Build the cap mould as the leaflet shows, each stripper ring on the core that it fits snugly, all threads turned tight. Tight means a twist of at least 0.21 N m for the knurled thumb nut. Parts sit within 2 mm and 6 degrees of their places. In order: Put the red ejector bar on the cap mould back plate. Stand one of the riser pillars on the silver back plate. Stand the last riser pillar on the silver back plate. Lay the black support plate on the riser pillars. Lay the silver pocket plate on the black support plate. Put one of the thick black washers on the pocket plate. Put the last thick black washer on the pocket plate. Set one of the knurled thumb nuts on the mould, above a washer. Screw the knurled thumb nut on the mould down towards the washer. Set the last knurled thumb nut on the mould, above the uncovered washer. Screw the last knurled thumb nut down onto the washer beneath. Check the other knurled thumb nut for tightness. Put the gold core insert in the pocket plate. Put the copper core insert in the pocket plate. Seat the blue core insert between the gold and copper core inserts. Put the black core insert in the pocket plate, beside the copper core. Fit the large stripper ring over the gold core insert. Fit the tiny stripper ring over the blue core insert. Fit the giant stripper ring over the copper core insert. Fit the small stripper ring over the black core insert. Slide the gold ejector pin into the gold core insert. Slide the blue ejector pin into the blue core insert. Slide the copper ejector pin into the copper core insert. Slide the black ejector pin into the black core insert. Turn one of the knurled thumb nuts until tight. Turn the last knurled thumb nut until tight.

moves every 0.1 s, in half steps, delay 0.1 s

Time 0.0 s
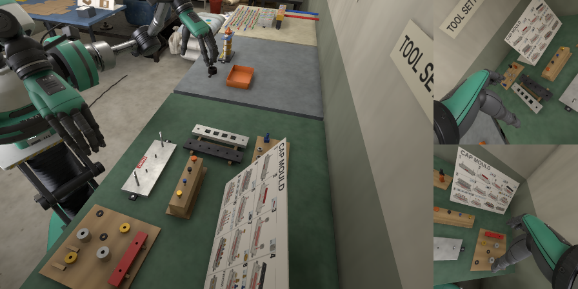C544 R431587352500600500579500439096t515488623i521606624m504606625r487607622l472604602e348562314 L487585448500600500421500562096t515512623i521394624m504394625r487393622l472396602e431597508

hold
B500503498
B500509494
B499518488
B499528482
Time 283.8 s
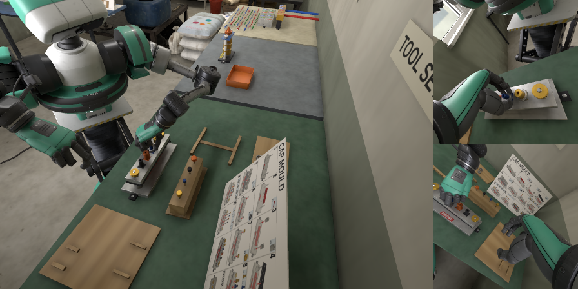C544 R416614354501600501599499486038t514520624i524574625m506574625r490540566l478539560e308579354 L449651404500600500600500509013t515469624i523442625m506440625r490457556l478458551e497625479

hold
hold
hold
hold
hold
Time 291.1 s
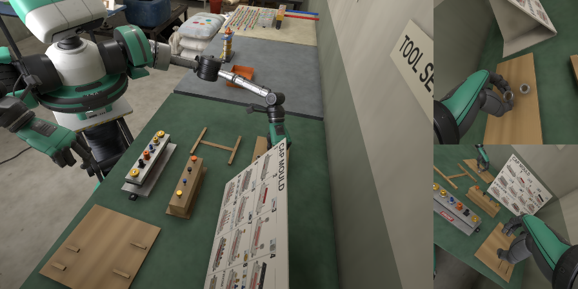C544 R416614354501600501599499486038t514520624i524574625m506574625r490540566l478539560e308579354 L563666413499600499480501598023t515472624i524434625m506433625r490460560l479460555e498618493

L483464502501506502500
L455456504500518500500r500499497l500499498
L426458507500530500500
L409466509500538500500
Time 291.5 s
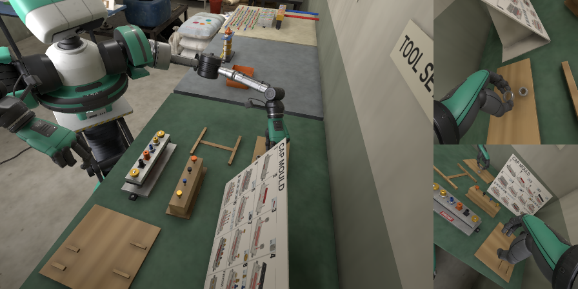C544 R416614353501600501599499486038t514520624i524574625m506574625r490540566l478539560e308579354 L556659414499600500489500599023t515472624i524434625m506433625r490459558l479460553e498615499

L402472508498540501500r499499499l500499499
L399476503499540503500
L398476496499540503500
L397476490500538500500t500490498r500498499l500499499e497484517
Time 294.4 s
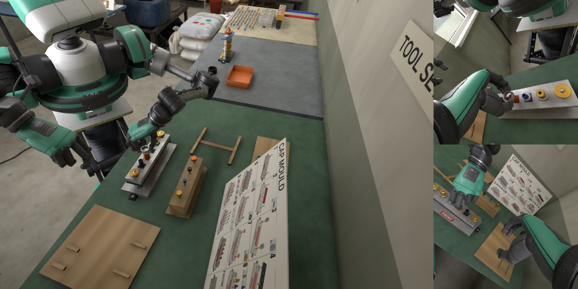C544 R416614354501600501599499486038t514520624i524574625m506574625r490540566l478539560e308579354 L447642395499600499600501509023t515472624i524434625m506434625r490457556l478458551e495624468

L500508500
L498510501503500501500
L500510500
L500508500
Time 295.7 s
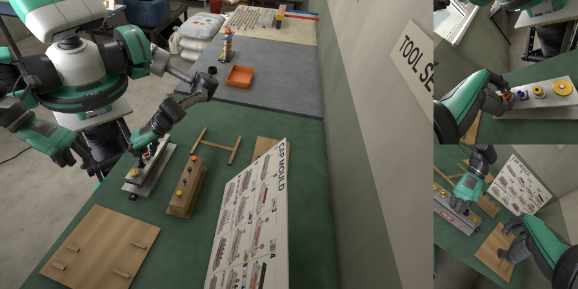C544 R416614354501600501599499486038t514520624i524574625m506574625r490540566l478539560e308579354 L447650395498600501600502509023t515472624i524434625m506434625r490457556l478458551e494627469

L500502500
hold
hold
Lt501492498i500504499m500504499
Lt500497500i500502500m500501500
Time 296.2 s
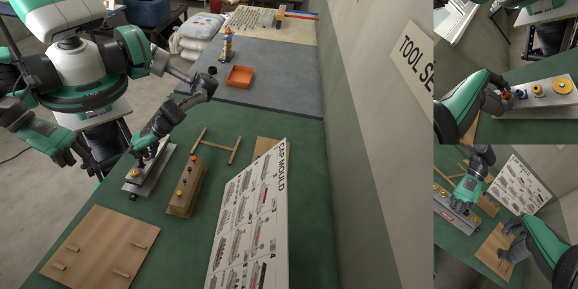C544 R416614354501600501599499486038t514520624i524574625m506574625r490540566l478539560e308579354 L448651395498600501600502509023t515472624i524434625m506434625r490457556l478458551e494627469

Lt500501500i500499500m500499500
Lt500501500i500499500m500499500
Lt500502500i500498500m500498500
Lt500502500i500497500m500497500
Lt500505500i500495500m500495500r500501501l500501501
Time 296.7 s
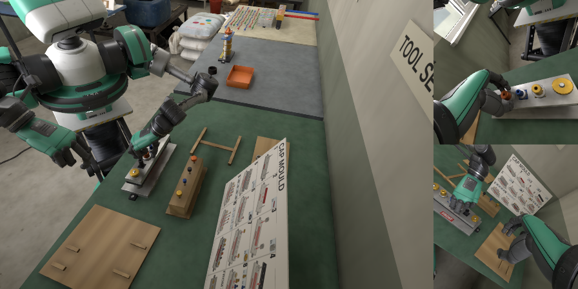C544 R416614354501600501599499486038t514520624i524574625m506574625r490540566l478539560e308579354 L447651395498600501600502509028t515474625i524432626m506431625r490457556l478458551e494627469

Lr500501502l501503503
Lm500498500r500501505l501503504
Lr500503505l501501505
L500496500r500502506l500500504
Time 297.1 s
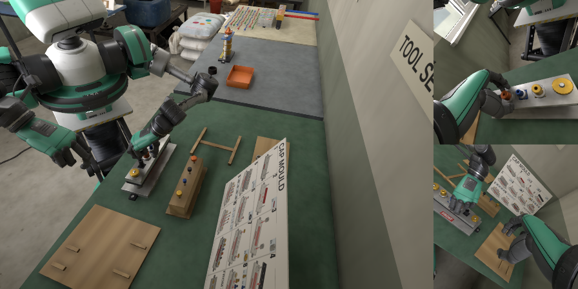C544 R416614354501600501599499486038t514520624i524574625m506574625r490540566l478539560e308579354 L447651395498600501600502509036t514479624i524427626m506427625r490458559l478461554e494627469

L500480500r500501505l500500502e505486497
L503460501r500500504l500500502
L518446505500496500500
L539444507500494500500l501500502
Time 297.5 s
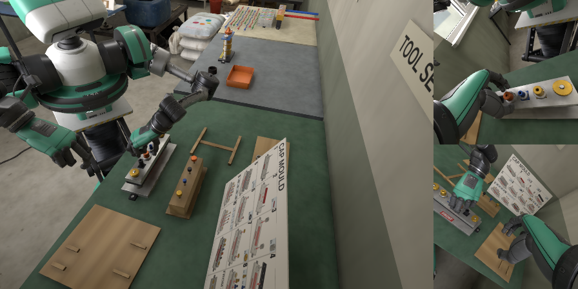C544 R416614354501600501599499486038t514520624i524574625m506574625r490540566l478539560e308579354 L448645395498600501600502510037t514479624i524427626m506427625r490460565l478461558e496623469

L570462510500490500500
L594484514502486499500
L605500518502482499500l500500501
L605510518500480500500
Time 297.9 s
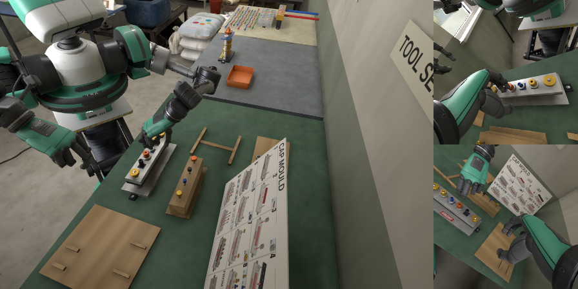C544 R416614354501600501599499486038t514520624i524574625m506574625r490540566l478539560e307579354 L464638398498600501598502518037t514479624i524427626m506427625r490460566l479461559e498620476

L605516518500476500500
L605514518501470497500e506484548
L605516518501464497500e505482547
L603516519499460498500
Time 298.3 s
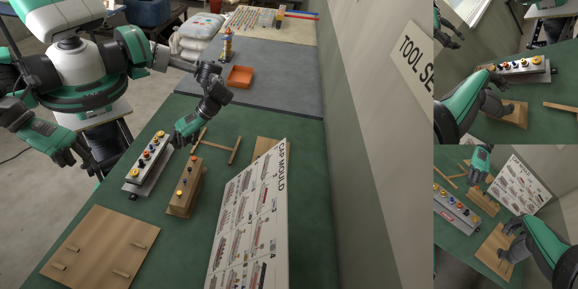C544 R416614354501600501599499486038t514520624i524574625m506574625r490540566l478539560e307579354 L490642402498600501591502542037t514479624i524427626m506427625r490460566l478461560e499617486

L604520521500454500500
L604518521502450499500
L601520520501450497500
L602518517501450497500
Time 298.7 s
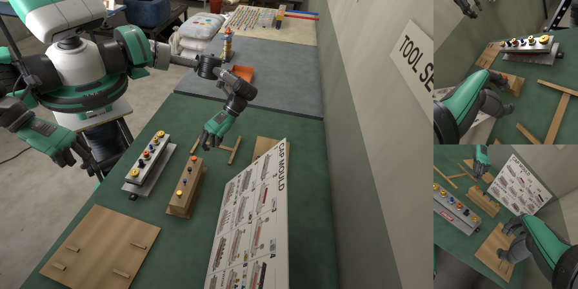C544 R416614354501600501599499486038t514520624i524574625m506574625r490540566l478539560e307579354 L510646407497600501574502568037t514479624i524427626m506427625r490460566l478461560e499615495

L604518516499450498500
L604520516499450498500
L603520514501450497500
L598522510501452497500e503494492
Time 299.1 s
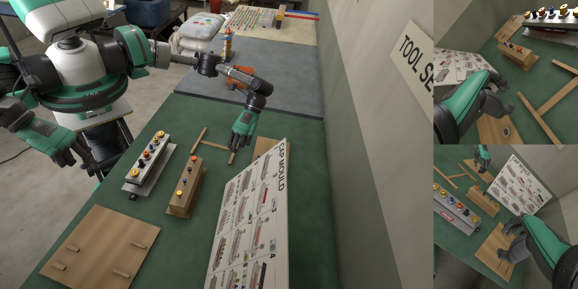C544 R416614354501600501599499486038t514520624i524574625m506574625r490540566l478539560e307579354 L532650411498600500543501590037t514479624i524427626m506427625r490460566l479461560e499615497

L586528507499460498500
L570534506499468498500
L541534502502480499500
L517524498
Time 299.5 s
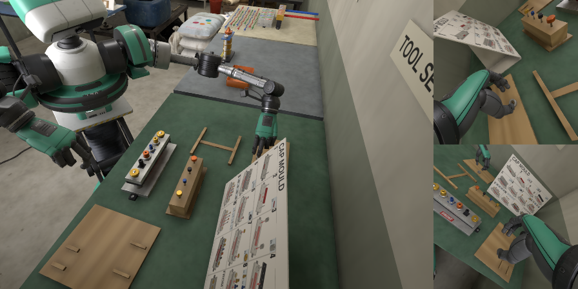C544 R416614354501600501599499486038t514520624i524574625m506574625r490540566l478539560e307579354 L550656413498600500516501599037t514479624i524427626m506427625r490460566l478461560e499616494

L504514498499498498500
L500508500
hold
hold
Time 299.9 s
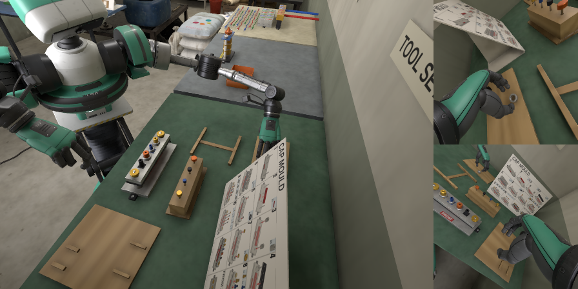C544 R416614354501600501599499486038t514520624i524574625m506574625r490540566l478539560e307579354 L551660413498600499514501599037t514479624i524427626m506427625r490460566l479461560e499616493

hold
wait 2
L497514499
L497528499501500497500
L499532498
